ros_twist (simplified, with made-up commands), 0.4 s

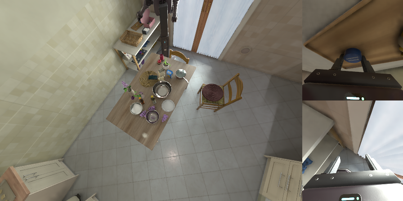R 401 -213 147, 53 5 -85, 9 -100 0, 80. L 574 507 25, 49 10 -87, -19 98 0, 53. Base. Camera -2033 103 1544, 36 14 -92, -4 -99 -16

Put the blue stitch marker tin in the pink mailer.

right_twist: {linear: {x: 0.000, y: 0.000, z: 0.000}, angular: {x: 0.00, y: 0.00, z: 0.00}}
right_gripper: {position: 0.080}
left_twist: {linear: {x: -0.013, y: 0.003, z: 0.044}, angular: {x: 0.00, y: 0.00, z: 0.04}}
left_gripper: {position: 0.048}
cmd_vel: {linear: {x: 0.000, y: 0.000}, angular: {z: 0.000}}
